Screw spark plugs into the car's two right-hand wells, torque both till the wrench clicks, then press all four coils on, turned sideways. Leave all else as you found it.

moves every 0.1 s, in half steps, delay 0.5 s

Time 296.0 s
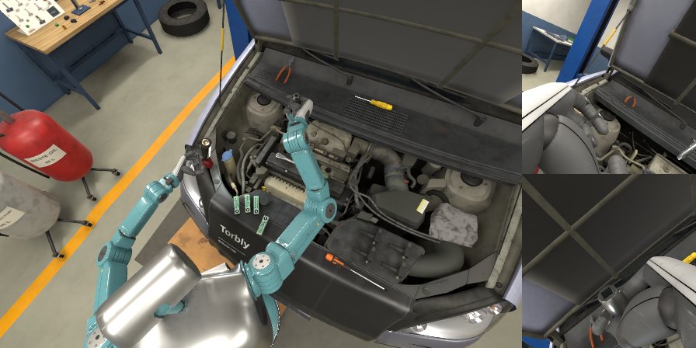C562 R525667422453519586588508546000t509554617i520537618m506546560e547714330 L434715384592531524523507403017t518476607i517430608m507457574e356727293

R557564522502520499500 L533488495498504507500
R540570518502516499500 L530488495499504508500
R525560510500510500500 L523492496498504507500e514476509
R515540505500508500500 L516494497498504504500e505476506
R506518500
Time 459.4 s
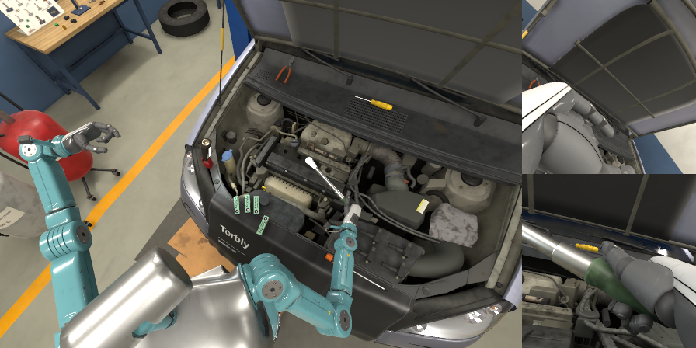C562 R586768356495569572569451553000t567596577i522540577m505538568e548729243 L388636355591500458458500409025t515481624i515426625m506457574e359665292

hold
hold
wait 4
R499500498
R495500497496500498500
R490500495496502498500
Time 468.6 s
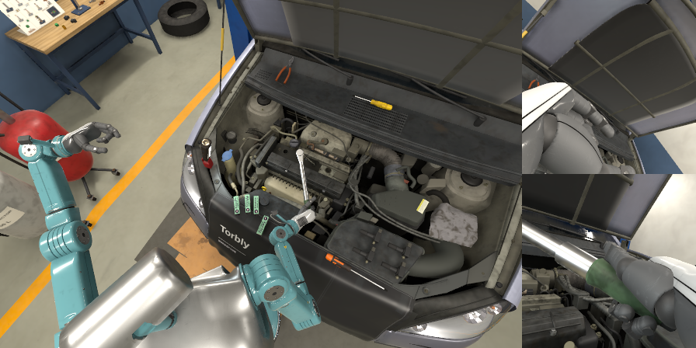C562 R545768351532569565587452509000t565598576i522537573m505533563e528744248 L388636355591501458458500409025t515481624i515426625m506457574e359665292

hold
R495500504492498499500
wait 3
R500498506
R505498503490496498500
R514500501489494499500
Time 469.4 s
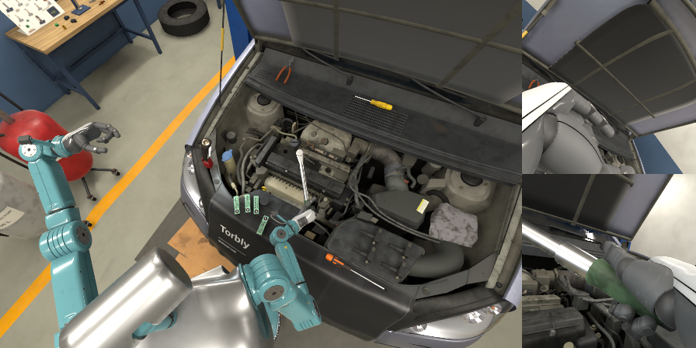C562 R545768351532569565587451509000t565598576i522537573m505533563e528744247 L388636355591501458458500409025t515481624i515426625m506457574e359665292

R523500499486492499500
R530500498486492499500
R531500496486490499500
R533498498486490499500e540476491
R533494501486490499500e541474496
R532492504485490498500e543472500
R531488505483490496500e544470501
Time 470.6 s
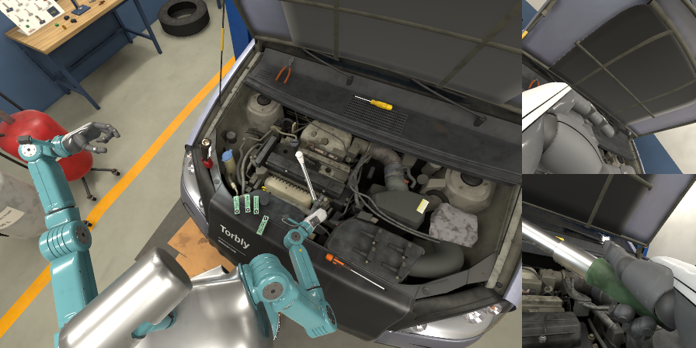C562 R556766350526572564583449524000t567597576i521537573m505533564e540736243 L388636355591500458458500409025t515481624i515426625m506457574e359665292

R526488509483492496500e539464508
R519490507486494496500e535468507
R512494505e528476508
R505498503490500498500e518486505
Re512488505
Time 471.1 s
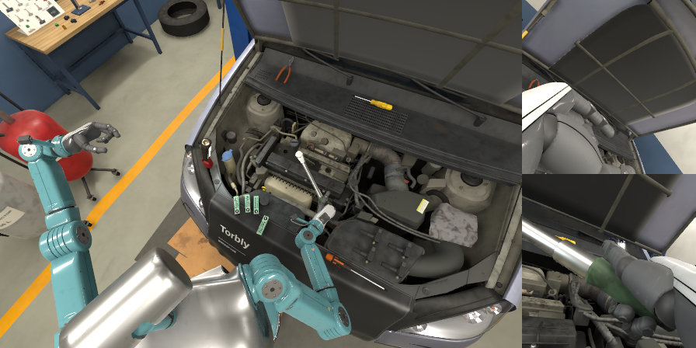C562 R563763352521575562578448536000t567597575i521537573m505533564e549728243 L388636355591500458458500409025t515481624i515426625m506457574e359665292

Re511492506
Re511490506
Re511490506
Re511490506
Re511490506
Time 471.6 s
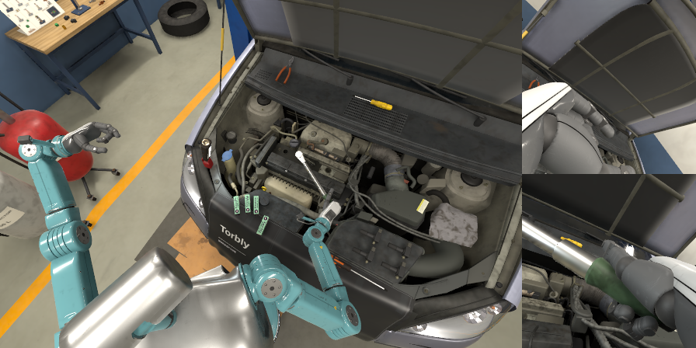C562 R567760354519577561574448542000t567597575i521537573m505533562e554723243 L388636355591500458458500409025t515481624i515426625m506457574e359665292

Re511490506
Re511490506
Re511490506
R500500500490502501500
R496502498490504501500
R492504499492506499500
R489506499494506500500
R487506498494506500500
R486508496493508501500
R486506496
R485506498494506500500
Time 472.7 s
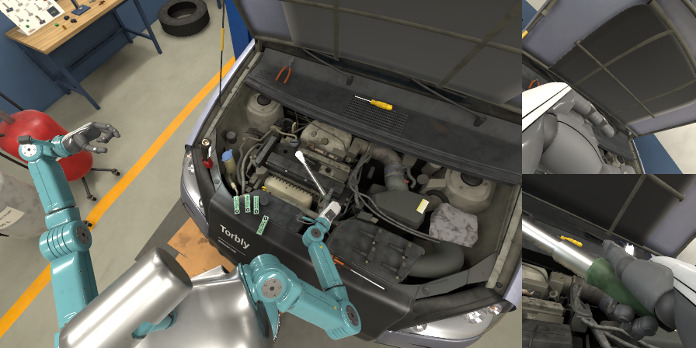C562 R567760353520577560575449542000t567597575i521537573m505533562e554723243 L388636355591500458458500409025t515481624i515426625m506457574e359665292

R483506496494508500500
R482506497494508500500
R482506497493508498500
R482506497493508498500
R482506497493508498500
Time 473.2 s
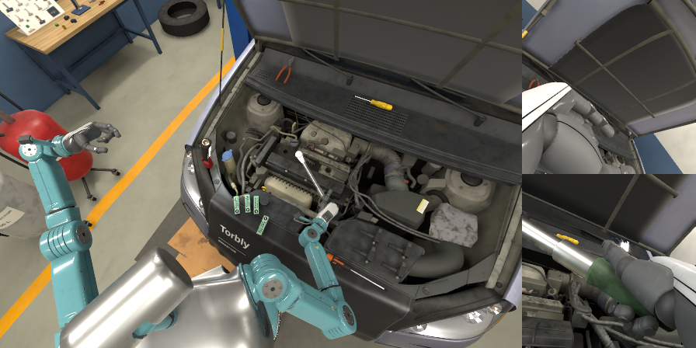C562 R565762353521577560577449539000t567597575i521537573m505533562e551726243 L389636355591501458458500409025t515481624i515426625m506457574e359665292

R480506499494506500500
R480504499496506498500
R480504499495508497500
R479504497493508498500
R479504497493508498500
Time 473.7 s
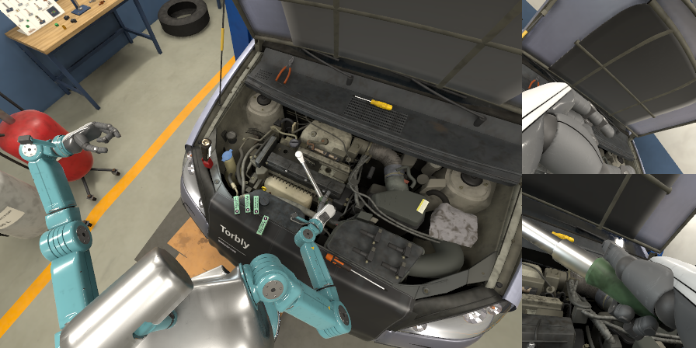C562 R562763352522576561580450534000t567597575i521537573m505533562e548729243 L389636355591501458458500409025t515481624i515426625m506457574e359665292

R480504499495508497500
R479504500495508497500
R479504500
R479504500495508497500
R479504500495508497500
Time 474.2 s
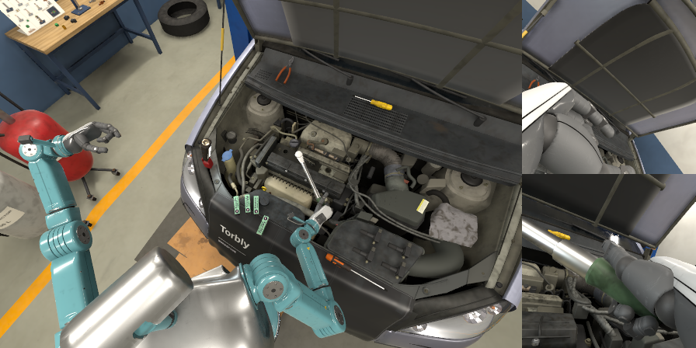C562 R560764351523576561582451530000t567597575i521537573m505533562e545732243 L389636355591501458458500409025t515481624i515426625m506457574e359665292

R476504500493508498500
R476504500493508498500
R477504501495508497500
R477504501
R477504501493506495500
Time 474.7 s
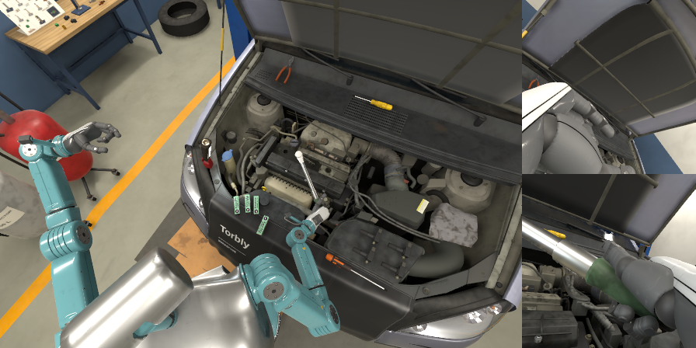C562 R557766351525575561584451525000t567597575i521537573m505533562e541735244 L389636355591501458458500409025t515481624i515426625m506457574e359665292

R480502502492506497500
hold
hold
hold
hold
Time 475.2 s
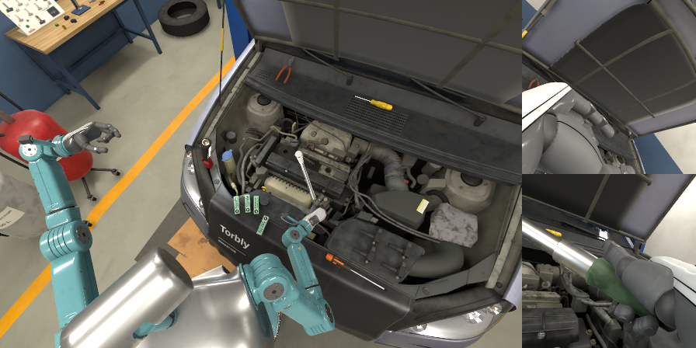C562 R554767350527574561585452521000t566597575i521537573m505533562e537738244 L389636355591501458458500409025t515481624i515426625m506457574e359665292

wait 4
R489504502492504494500
R490508501
R492510499
R492510499
R492508499
R490506498490504495500
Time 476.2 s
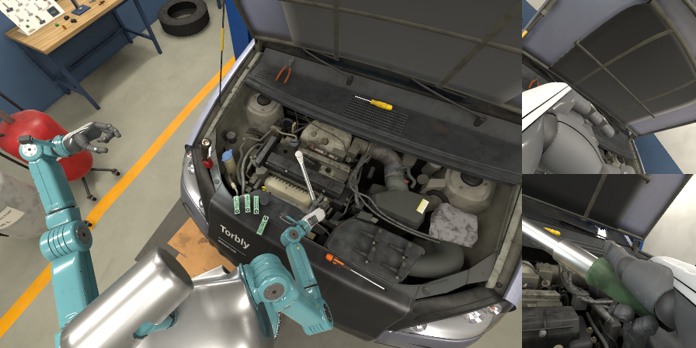C562 R554767350527575561586453520000t566597575i521537573m505533562e536739245 L389636355591501458458500409025t515481624i515426625m506457574e359665292

hold
hold
hold
R489506499492504497500
R487510501492506497500
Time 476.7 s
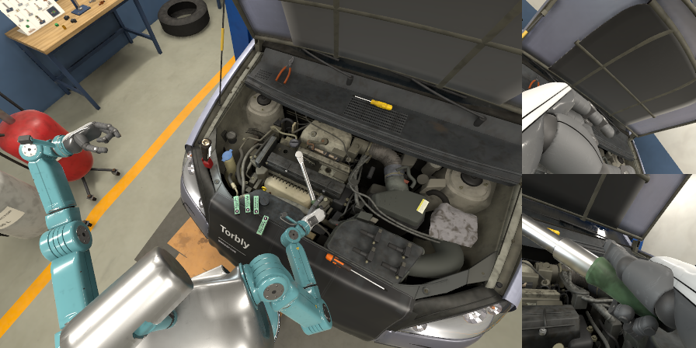C562 R554769350527574562586452520000t566598575i521537573m505533562e536739245 L389636355591501458458500409025t515481624i515426625m506457574e359665292

R486512502
R486514502492506494500
hold
hold
hold
hold
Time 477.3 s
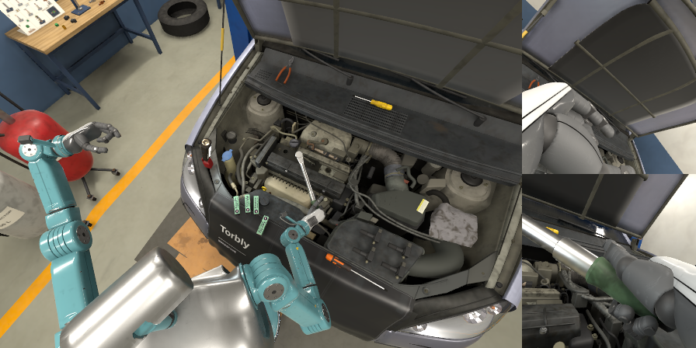C562 R554769350527574562586453518000t566598574i521537573m505533562e535740245 L389636355591501458458500409025t515481624i515426625m506457574e359665292

R487508501489506496500
R484510500
R484512500490506495500
R484512500490506495500
R487512501
hold
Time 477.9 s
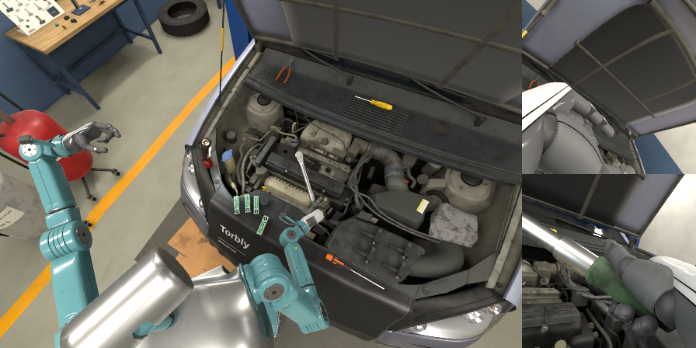C562 R553771351528573562587453517000t566598574i521537573m505533562e533740245 L389636355591501458458500409025t515481624i515426625m506457574e359665292

hold
hold
R487508501489506494500
R484510500490508495500
R483512502
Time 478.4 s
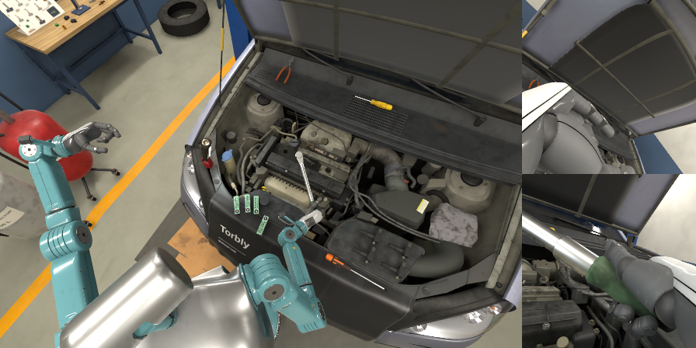C562 R552772351528573563587454515000t566598574i521537573m505533562e532742246 L389636355591501458458500409025t515481624i515426625m506457574e359665292

R484514500
R487512501488506495500
hold
hold
hold
hold
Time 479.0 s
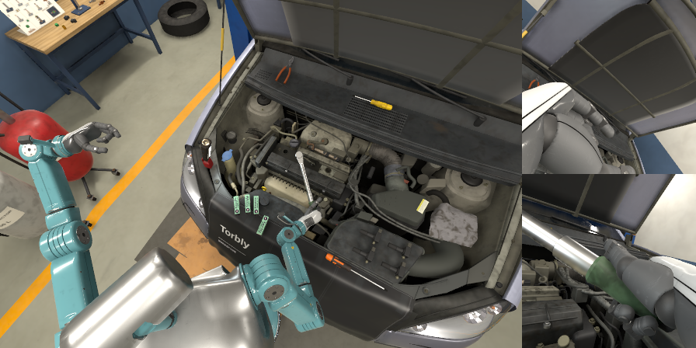C562 R551773351529572563588454513000t566598574i521537573m505533562e530743246 L389636355591501458458500409025t515481624i515426625m506457574e359665292

R489508499485506495500
R490512498481508493500
R493512498478508493500
R493514498479508494500
hold
R492512499482506495500
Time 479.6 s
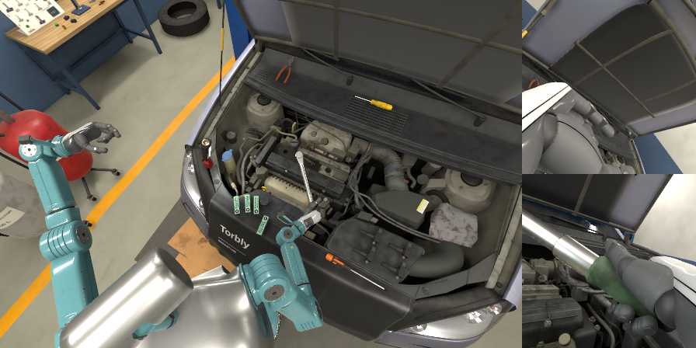C562 R551774351529572563588454512000t566598574i521537573m505533563e530743247 L389636355591501458458500409025t515481624i515426625m506457574e359665292

hold
hold
R487512501
R484516500485508495500
R480516502485510495500e485512519
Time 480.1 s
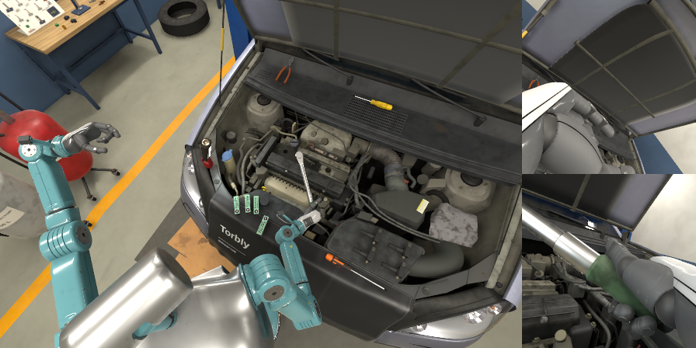C562 R551774350531574559588454511000t566599572i522537573m505533564e529744248 L389636355591501458458500409025t515481624i515426625m506457574e359665292

R480516502485510495500e490510519
Re493508517
R489512502483506496500
hold
hold
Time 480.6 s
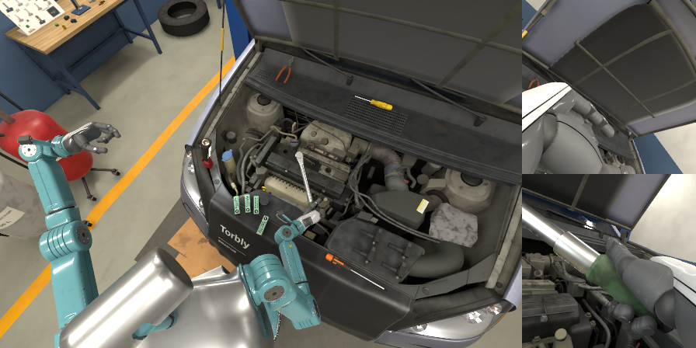C562 R550775350532574559589455510000t566599572i522537573m505533564e528744248 L389636355591501458458500409025t515481624i515426625m506457574e359665292

R486514502483506493500
R483516502485508495500
R480518502483510496500e489512518
R480518502483510496500e493510519
Re493508517
